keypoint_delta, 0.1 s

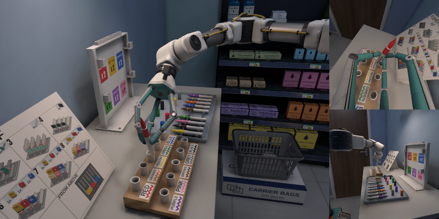R -58 344 495, -26 52 -82, -92 13 37, 9, tips 0 -17 200, 6 4 198, -6 5 198. Base. Camera 487, -1 46 89, 100 3 0

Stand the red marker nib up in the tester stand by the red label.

R475509469505475487518469476t500517494i496487496m502488497 B500500500
